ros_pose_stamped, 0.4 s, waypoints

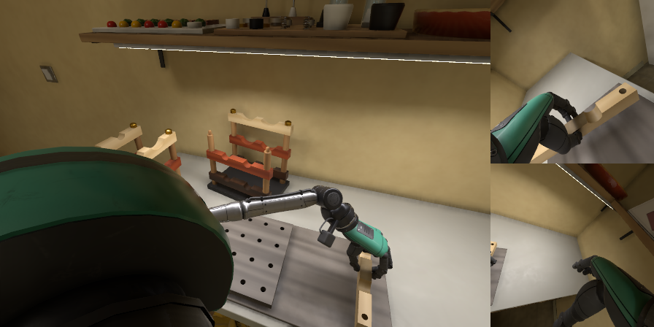R 464 -92 423, 0 0 -100, 100 0 0, 96, tips 15 -12 123, 21 106 124, 4 106 125, -13 107 122, -28 104 102. L 494 189 75, 7 -13 -99, -50 86 -15, 21, tips 15 -27 124, 24 -64 125, 6 -64 125, -10 -41 57, -21 -41 53. Base. Head 56 33. Camera 58 74 617, 47 69 -55, 82 -57 -1
right_pose: {position: {x: 0.4644, y: -0.0922, z: 0.4231}, orientation: {x: -0.707, y: -0.707, z: 0.000, w: 0.001}}
right_gripper: {position: 0.0960}
right_thumb: {thumb_x: 0.0149, thumb_y: -0.0120, thumb_z: 0.1231}
right_index: {index_x: 0.0211, index_y: 0.1056, index_z: 0.1242}
right_middle: {middle_x: 0.0039, middle_y: 0.1063, middle_z: 0.1253}
right_ring: {ring_x: -0.0125, ring_y: 0.1067, ring_z: 0.1216}
right_little: {little_x: -0.0281, little_y: 0.1044, little_z: 0.1022}
left_pose: {position: {x: 0.4942, y: 0.1891, z: 0.0749}, orientation: {x: -0.259, y: 0.963, z: -0.070, w: 0.019}}
left_gripper: {position: 0.0213}
left_thumb: {thumb_x: 0.0153, thumb_y: -0.0273, thumb_z: 0.1241}
left_index: {index_x: 0.0238, index_y: -0.0637, index_z: 0.1252}
left_middle: {middle_x: 0.0057, middle_y: -0.0636, middle_z: 0.1248}
left_ring: {ring_x: -0.0095, ring_y: -0.0407, ring_z: 0.0575}
left_little: {little_x: -0.0213, little_y: -0.0405, little_z: 0.0525}
base: {forward: 0.0000, left: 0.0000, turn_left: 0.000}
head: {pan: 0.969, tilt: 0.570}

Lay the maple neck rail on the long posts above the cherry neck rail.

right_pose: {position: {x: 0.4639, y: -0.0923, z: 0.4233}, orientation: {x: -0.707, y: -0.707, z: 0.000, w: 0.001}}
left_pose: {position: {x: 0.4861, y: 0.2433, z: 0.1402}, orientation: {x: -0.338, y: 0.939, z: -0.068, w: 0.026}}
left_gripper: {position: 0.0068}
left_thumb: {thumb_x: 0.0171, thumb_y: -0.0430, thumb_z: 0.1199}
left_index: {index_x: 0.0227, index_y: -0.0560, index_z: 0.1229}
left_middle: {middle_x: 0.0054, middle_y: -0.0564, middle_z: 0.1220}
left_ring: {ring_x: -0.0101, ring_y: -0.0423, ring_z: 0.0560}
left_little: {little_x: -0.0213, little_y: -0.0414, little_z: 0.0508}
base: {forward: 0.0001, left: -0.0001, turn_left: 0.000}
